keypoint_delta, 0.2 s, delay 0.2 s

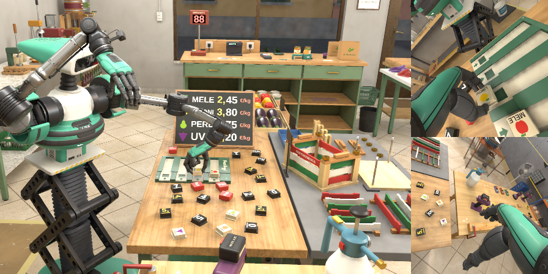R -242 313 1175, 0 100 0, 82 0 -58, 96, tips 15 -12 123, 21 106 124, 4 106 125, -13 107 122, -28 104 102. L -23 717 1540, 2 100 -1, 100 -2 -3, 32, tips 15 -24 124, 24 -71 125, 7 -71 125, -10 -42 56, -22 -42 51. Base. Camera 775, 1 35 94, 100 -2 0

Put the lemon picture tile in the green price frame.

R500500500 L494521502501497507530502505t501482495i499510498m499508497r500500500l501500500
